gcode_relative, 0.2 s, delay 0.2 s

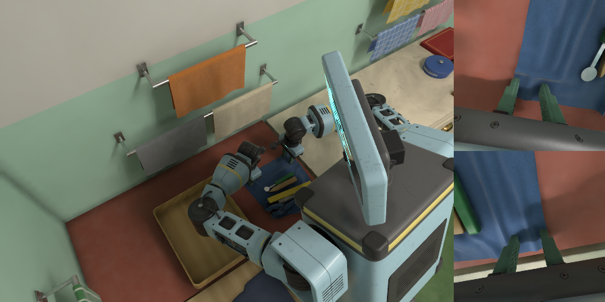R 445 -143 14, 0 0 -100, 100 -10 0, 34. L 469 65 14, -1 0 -100, -100 8 1, 33. Base. Camera -16 511 1220, 45 -32 -83, -61 -79 -3

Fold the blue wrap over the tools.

T1 G91 G1 X-0.5 Y0.8 Z-0.3 A0.0 B0.4 C0.0 S28.8
T2 G91 G1 X-0.9 Y-0.6 Z-0.2 A0.3 B0.0 C0.0 S28.9
